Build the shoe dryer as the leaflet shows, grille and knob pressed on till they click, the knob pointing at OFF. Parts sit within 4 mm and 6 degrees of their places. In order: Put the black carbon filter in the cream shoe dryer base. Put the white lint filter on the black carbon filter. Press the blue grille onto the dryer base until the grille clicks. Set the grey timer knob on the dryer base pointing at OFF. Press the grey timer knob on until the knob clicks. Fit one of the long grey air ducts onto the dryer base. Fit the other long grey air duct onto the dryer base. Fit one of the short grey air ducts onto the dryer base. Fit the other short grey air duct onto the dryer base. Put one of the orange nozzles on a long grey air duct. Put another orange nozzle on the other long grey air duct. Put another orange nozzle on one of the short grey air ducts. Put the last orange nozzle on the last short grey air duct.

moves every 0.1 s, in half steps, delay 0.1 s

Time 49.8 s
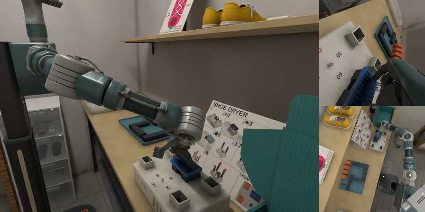C517 R519594391536591520450501587028t515518624i514576625m507545563r490543556l478542551e442518370

R496528502t501512498i502488498
R497536500t502518497i503483497
R499544501t504528494i505473494m500500501
R499550501t506543485i507459485r500499501l500500501
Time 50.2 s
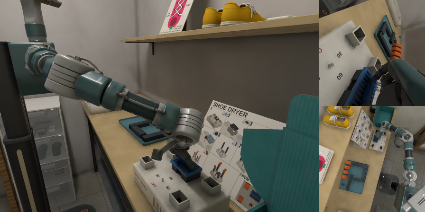C517 R518595391538590521451500587029t513517624i514576624m507545563r490543556l478542551e442519370

R499554501t508553476i509450476
R499556501t509554476i510450476
R500556503t509552476m500500499r500501499l500500499
Rt510548478i510448478
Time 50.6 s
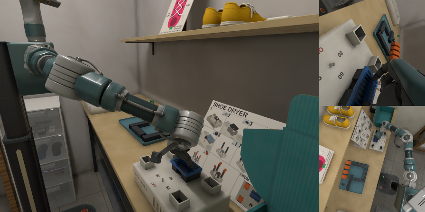C517 R519595390539589522453499588026t511522623i513580623m507545564r490542557l478541552e443520371

Rt509545480i509448480
Rt509541484i509450484
R495550511t508536487i507454487
R495536511t508533489i507457489
R496522510t508531490i507460490
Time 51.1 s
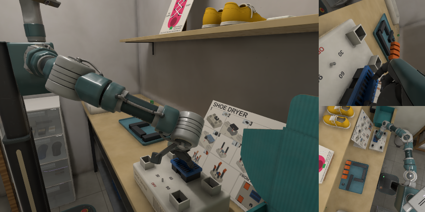C517 R519595389539590522453499588026t511522623i513581623m507545563r490543556l478541551e443520371

R495510509t507531491i506461491
R493502507t505534489i504461489
R494498506t504536488i504462488
R497494506t505535490i506465490
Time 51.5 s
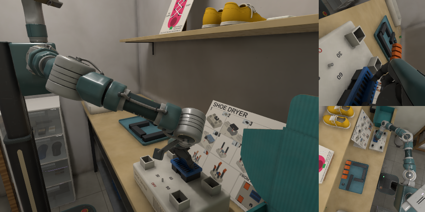C517 R519594390536591520451500587027t513518624i513577625m507545563r490543556l478541551e442519370

Rt504530492i505470492
Rt499530492i499471492
hold
Rt501528493i503474493
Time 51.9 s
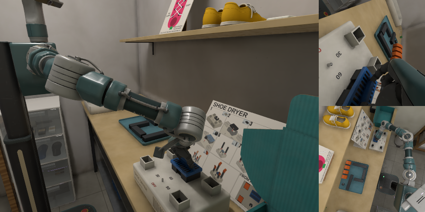C517 R519594391536591520450501587028t515518624i515576625m507545563r490543556l478541551e442518370

R496500502t501526494i503476494
R496508502
R494518500t501528493i503474494
R494532500t501532491i503471492
R497544500t503535490i504468491
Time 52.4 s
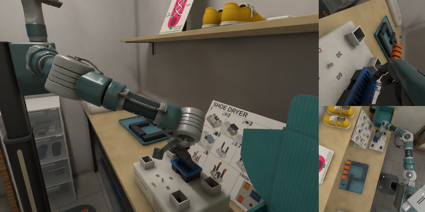C517 R518594391537591521451500587028t514517624i514576625m507545563r490543556l478541551e442519370

R499552501t505535490i506467490
R499562501
R500568500t506534491i506468491
R508506500500500500500
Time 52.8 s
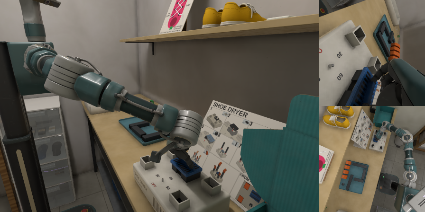C517 R518595390539589522452499588028t511517624i514576624m507545563r490543556l478541551e443520371

hold
Rt505532491i504468491
hold
hold
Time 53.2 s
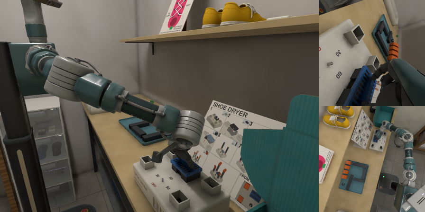C517 R519594390539589523452498588027t514520624i516578625m507545563r490543556l478541551e442519370

R502508504
R502506504
R500504503
R499502504
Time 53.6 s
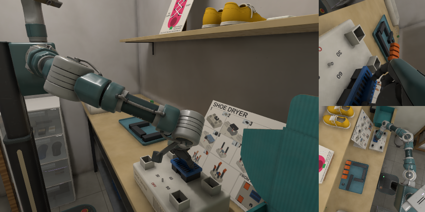C517 R519594390539589523452499588027t514520624i515578625m507545563r490543556l478541551e441519370

hold
R497500503
hold
R497498503
hold
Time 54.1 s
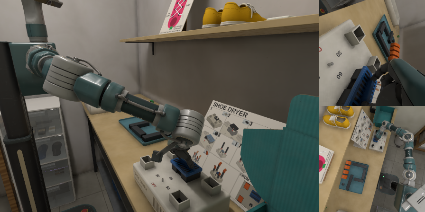C517 R519594390539589522452499588027t514519624i515578625m507545563r490543556l478541551e441519369

R497500503
Rt503530491i504468491
R497496503
hold
R497496503t502532490i503466490
Rt502534489i503464489
hold
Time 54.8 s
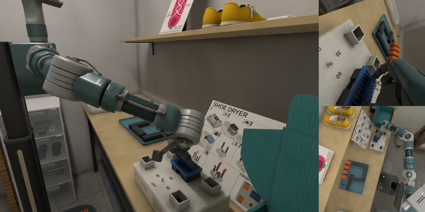C517 R519594390539589522452499588027t515519624i517577626m507545563r490543556l478541551e441519369

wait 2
R496496502500500500500t501524494i501475494
Rt500507499i500493499
Rt500499500i500501500
Rt500499500
Rt500499500i500502500
Rt500499500i500502500
Rt500493500i500506500m500499502r500499502l500499501
Rt500492500i499505500m500499506r500497503l501499504
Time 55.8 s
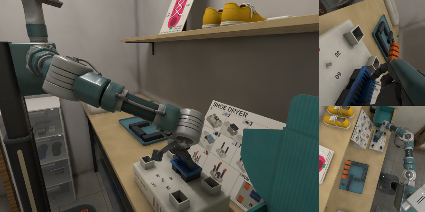C517 R519594391539589523452499588032t515516624i517580626m507545563r490543556l478541551e441519369

Rt500495500i499502500r500498507l500499503
Rt500499500i499498500m500500506r500500505l501499505
R496498502t500502500i499497500m500500506r500500503
R494488500i499498500r500500502l500500503
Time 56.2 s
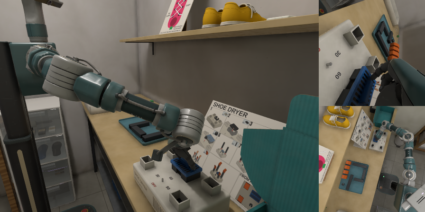C517 R519594390539589523452499588039t515510625i516584626m507544569r490541562l478540555e441519369

R493478499r500500502l500500502
R491474497m499500501l500500502
R491478497r500500502
Rm500500501
